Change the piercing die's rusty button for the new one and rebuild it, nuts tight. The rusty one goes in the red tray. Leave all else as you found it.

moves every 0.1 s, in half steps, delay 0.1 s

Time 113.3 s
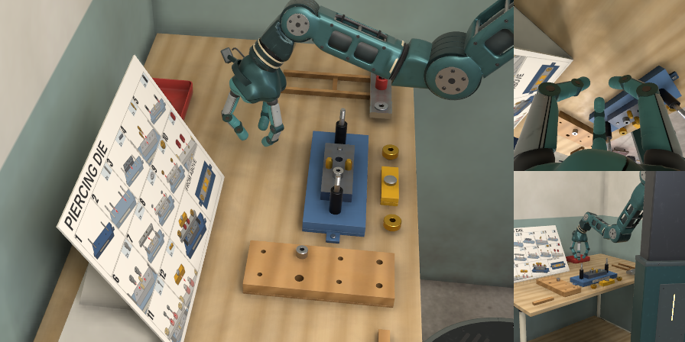C541 R506739544500600500599500515035t500475652i522513653m478513653e588693528

B450500506
B462500505
B475500504
hold
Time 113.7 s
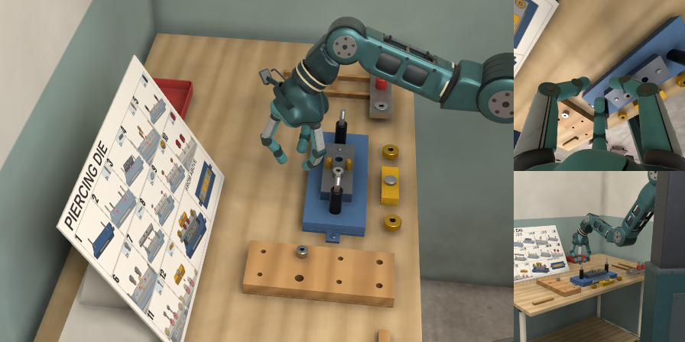C541 R521739529499600501599501517035t500475652i522513653m478513653e601693516

hold
hold
hold
hold
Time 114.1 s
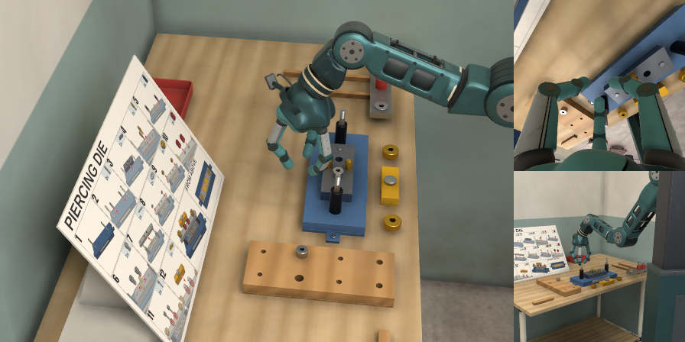C541 R520740529500600500599500517035t500475652i522513653m478513653e602693516

hold
hold
hold
hold
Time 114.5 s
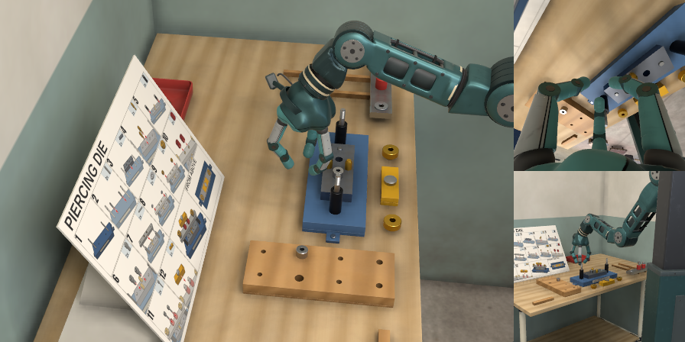C541 R521739529500600500599500517035t500475652i522513653m478513653e602693516

R497492465500492500500
R498484425500482500500
R496488395500476500500
R496500385500474500500
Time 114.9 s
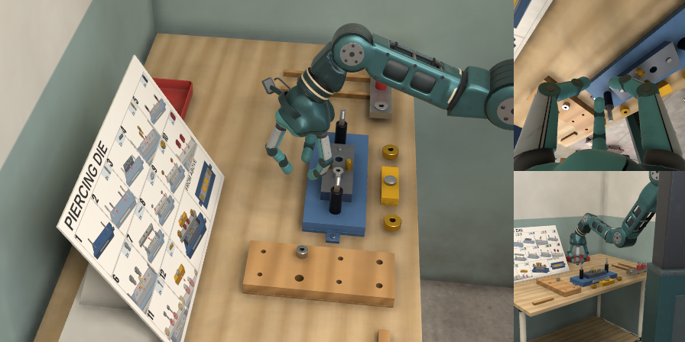C541 R520737520500600500597500525035t500475652i522513653m478513653e601693511

R494514381500474500500
R493526387500476500500
R495542407499480498500
R498548435497486500500
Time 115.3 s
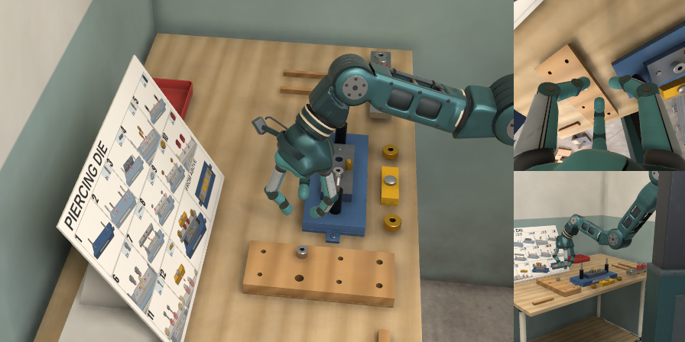C541 R519741496500600501591500541035t500475652i522513653m478513653e600693503

R500534466498492501500
hold
hold
R500500503
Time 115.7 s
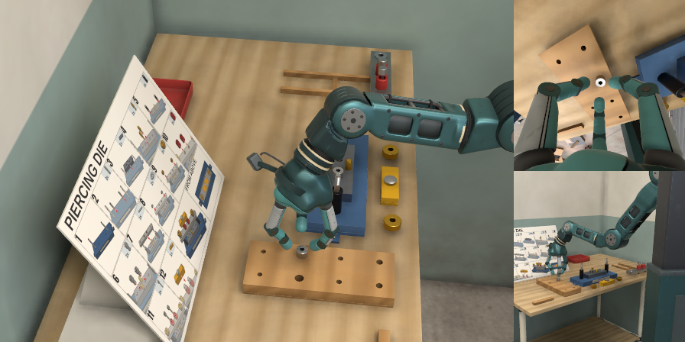C541 R519747489500600500589500546035t500475652i522513653m478513653e600693501

hold
R500502500
R503514500
R506528501
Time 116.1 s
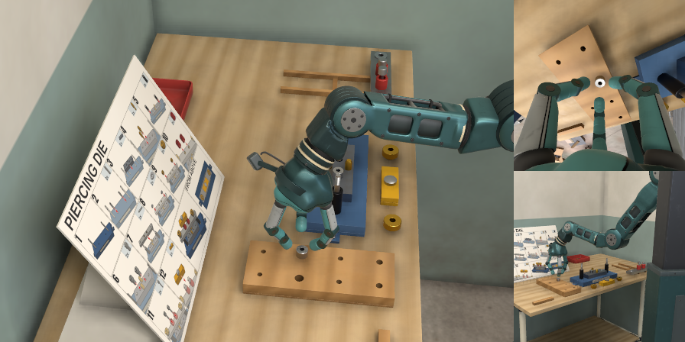C541 R519747489500600500589500546035t500475652i522513653m478513653e601693501

R506536501499500498500
R502532499
R500520500
hold
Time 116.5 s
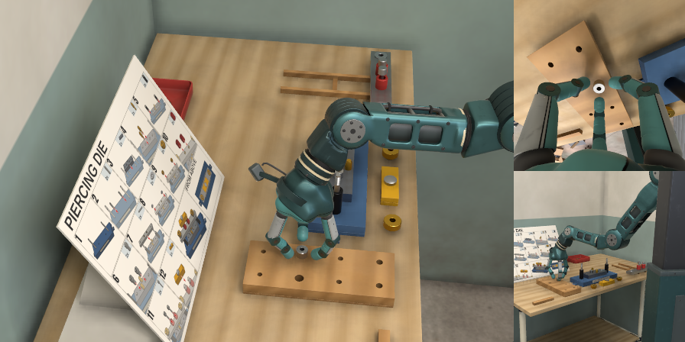C541 R520754489501600500589500546035t500475652i522513653m478513653e601693501

hold
Rt500503500i497499500m503498500
Rt500505500i496497500m505497500
Rt500505500
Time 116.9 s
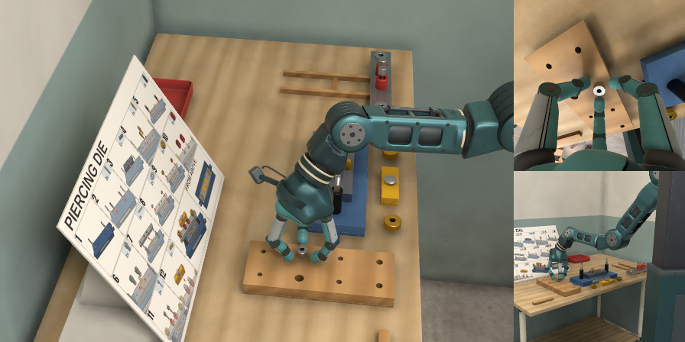C541 R520754489500600500589500546028t500478652i520511653m481511653e601694501

Rt500505500i495497500m505497500
Rt500505500i495497500m505497500
Rt500505500i495497500m505497500
Rt500505500i495497500m505497500
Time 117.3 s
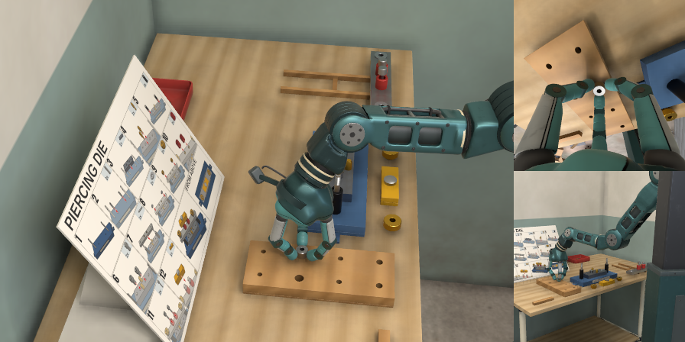C541 R520754489500600500589500546018t500483653i515509653m485509653e601694501

Rt500501499i498499499m502499499
Rt500505497i494496496m507496495
Rt500509495i489493493m513493492
Rt500512495i486492492m515491491
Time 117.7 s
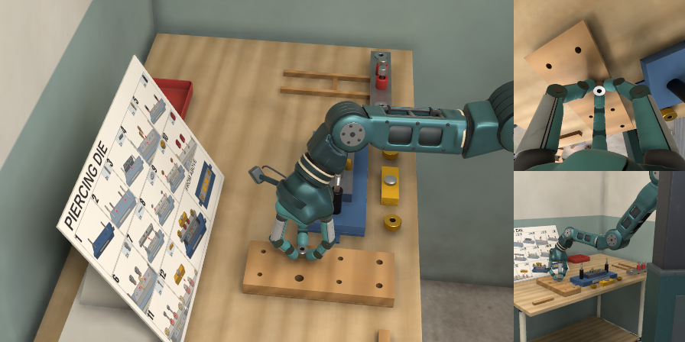C541 R520754489500600500589500546015t500484652i514508652m486508652e601694501

Rt500511495m514492492
hold
hold
R500494500
R500486500
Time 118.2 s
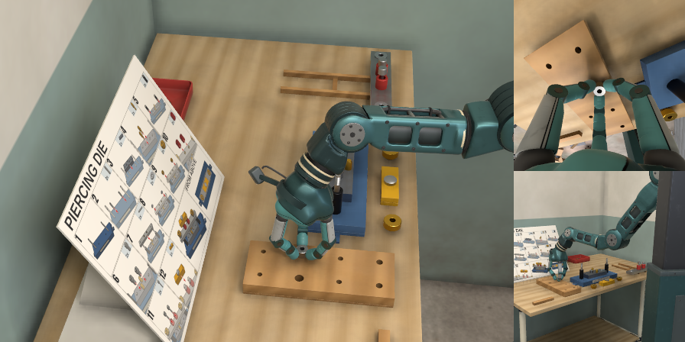C541 R520754489500600500589500546015t500485652i514508652m487508652e601694501

R500478500
R500474500
R500470500
R500470500
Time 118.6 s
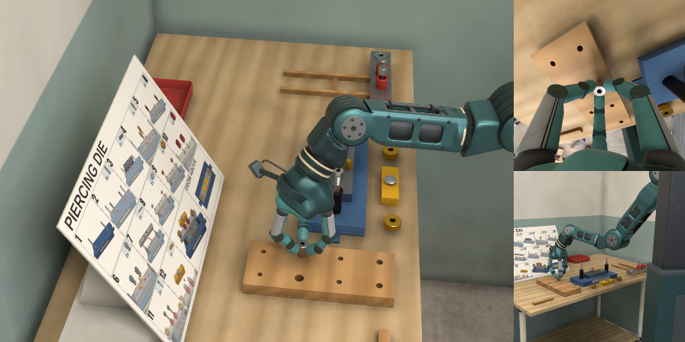C541 R520750489500600500589500546015t500485652i514508652m487508652e601694501

R500480500
hold
R500498500
hold
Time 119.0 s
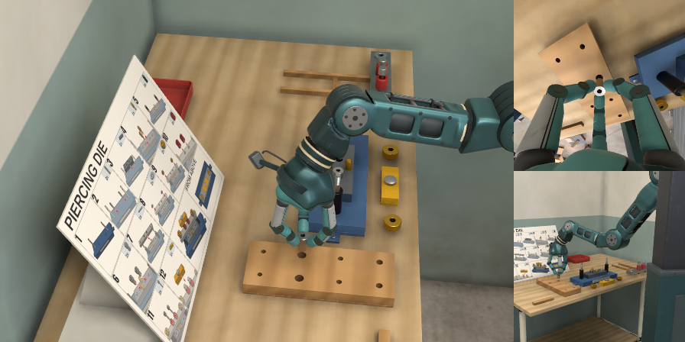C541 R520746489500600500589500546015t500485652i514508652m487508652e601693501

R501494504500498500500
R507464520501488504500
R515434541500476510500
R528428573501460512500
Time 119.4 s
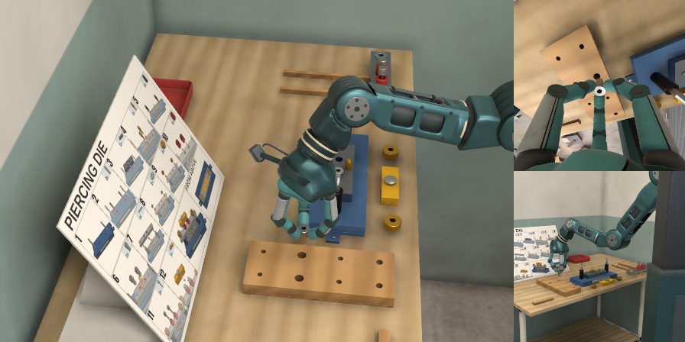C541 R521739493497600500585503553015t500485652i514508652m487508652e602695504

R536442602503448510500
R540464619506442508500
R541480623507440507500
R542496625509440506500
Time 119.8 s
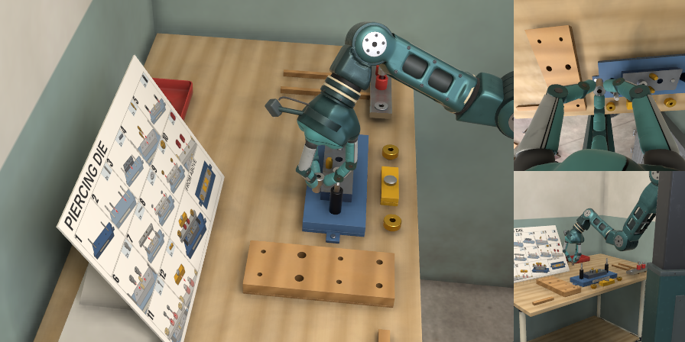C541 R529731516489599501558505581015t500485652i514508652m487508652e606696515

R542506625511440505500
R540526621513442501500
R537542611510446497500
R523550577502464486500
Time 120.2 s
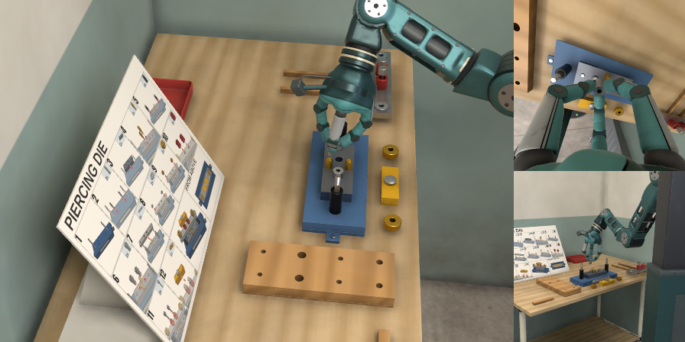C541 R537736540487599503520499598015t500485652i514508652m487508652e606693527

R510546542494482475500
R502528516495494479500
hold
Rt500508496i488494494m512493494
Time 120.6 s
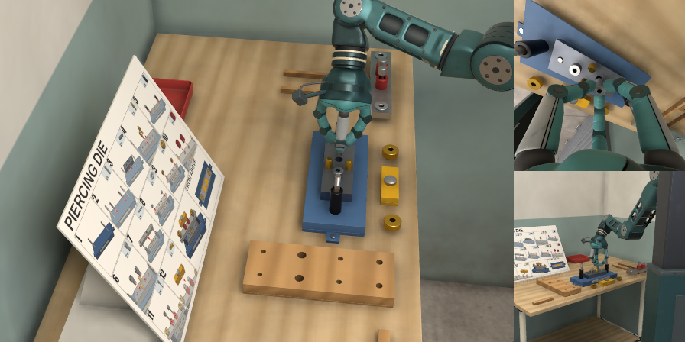C541 R539742546498600499512501599015t500485652i514508652m487508652e600687532

Rt500507497i490495495m510495495
hold
hold
R500508500
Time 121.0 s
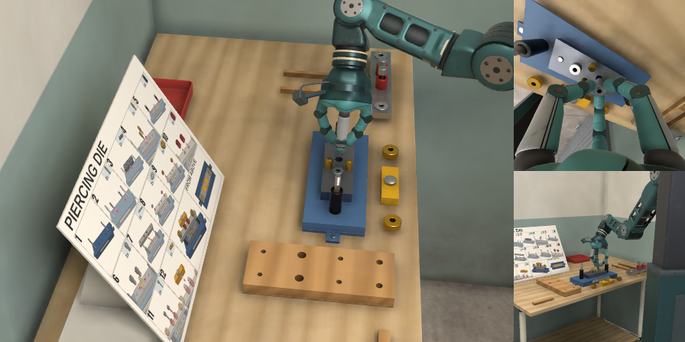C541 R539742546498600500512500599015t500484652i514508652m486508652e600687532

R502514499499500498500
R502516499
R500516500
R500518500
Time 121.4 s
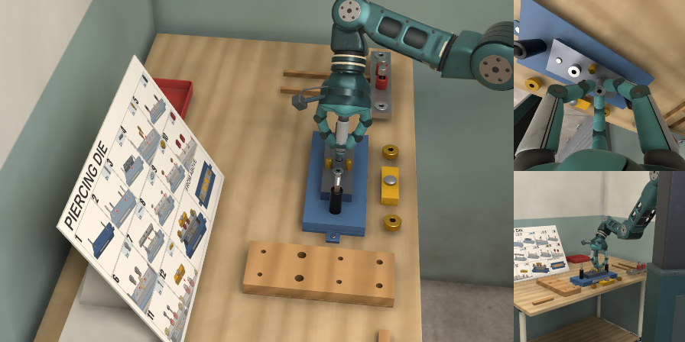C541 R539745546499600499512501599015t500484652i514508652m486508652e600686532

R500520500
R500518500
R500516500
R500510500
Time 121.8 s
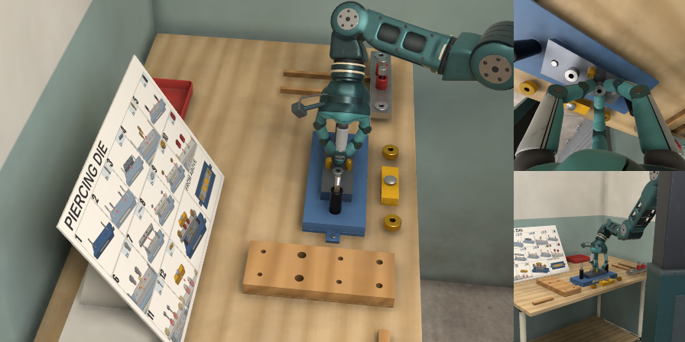C541 R539749546499600499512501599015t500484652i514508652m486508652e600686532

R500504500
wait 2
Rt500504498i495497498m505497498
Rt500499500i499500500m501500500
Ri501500500m499500500
Rt500499500i501501500m498501500
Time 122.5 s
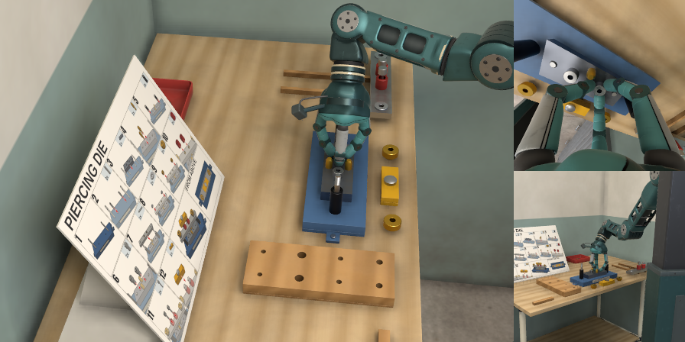C541 R539749546499600499512501599018t500483652i515509653m485509652e599686532

Rt500498500i502501500m498501500
Rt500497500i502501500m497502500
Rt500495500i505503500m494503500
Ri506503500m494504500
Rt500496500i506503500m494503500
Rm496502501
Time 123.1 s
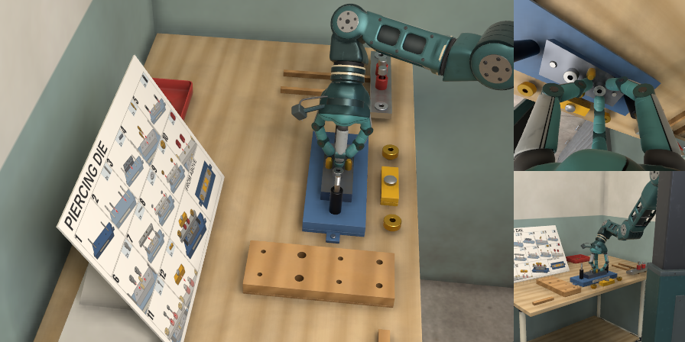C541 R539749546499600499512501599028t500478652i519511652m481511652e599686532

R500486500501500502500t500492500i508505500m492505501
R500460500502500506500t500485500i513507500m487508501
R501442502506500515500t500484500i513508500m486508500
R505442504511502529500t500485500i513507500m487507500
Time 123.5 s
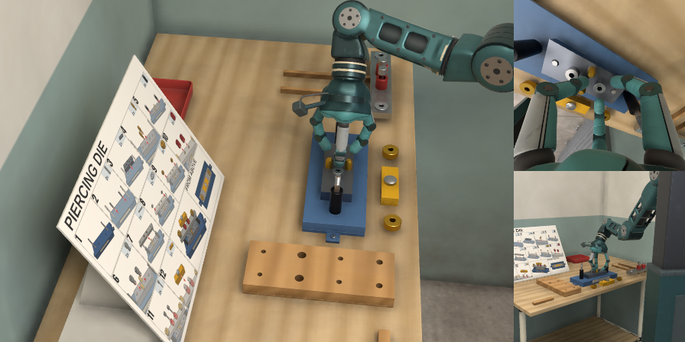C541 R539743546494600501512499599056t500464652i532518652m468518653e602689531

R516438518510514532500t500486500i513507500m488507500
R523422543505534524500t500484500i514508500m487508500
R531418571497552512500t500485500i513508500m486508500
R537434589492562506500
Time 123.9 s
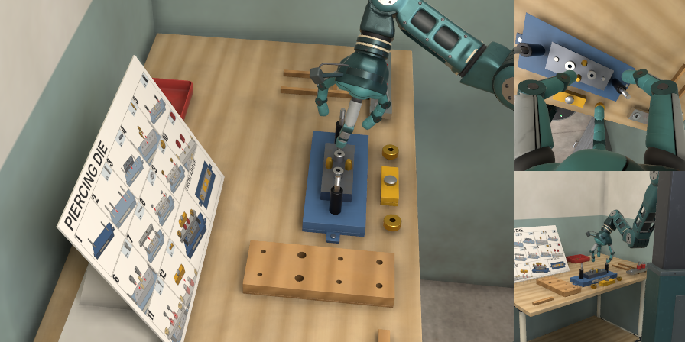C541 R542729552478597508528498596088t500447652i545526652m455526653e612695531

R543454602491566501500t500495500
R546468610491568501500
R547482611490568500500
R547496611492568499500
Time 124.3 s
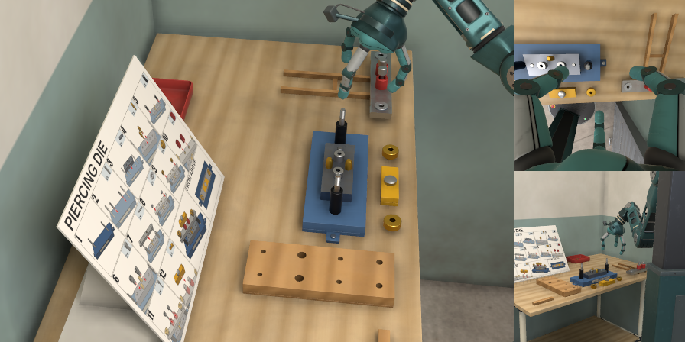C541 R552720576482598511573506568103t500440652i552530652m448530653e617694539

R547510611490566497500
R546524610490566497500
R544538606489564495500
R543552602489562495500
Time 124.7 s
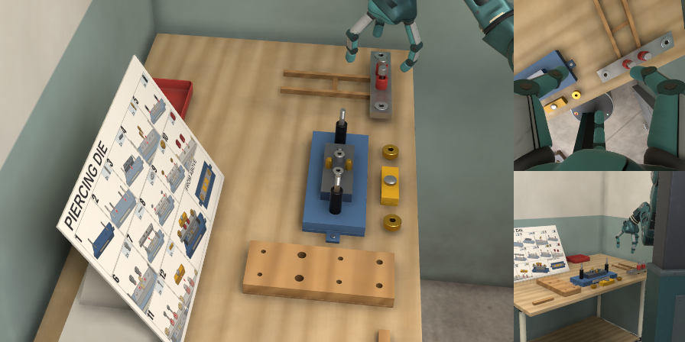C541 R562725599490599510596507526104t500440652i552530652m448530653e621692547

R538570591488556494500
R532588576490550493500
R522594555490536493500
R512592533493518493500
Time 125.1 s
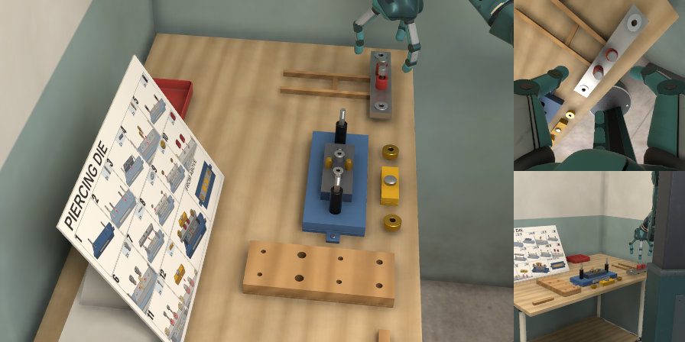C541 R570741615497600502599503490104t500440652i552530652m448530653e622687555

R503568515495504493500
R500536503
hold
hold
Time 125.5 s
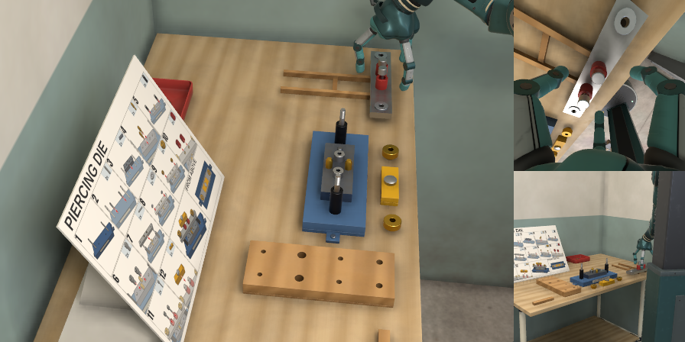C541 R570750617500600500599500488104t500440652i552530652m448530653e620683558

hold
R500500500
R500502500
R496516501500498500500
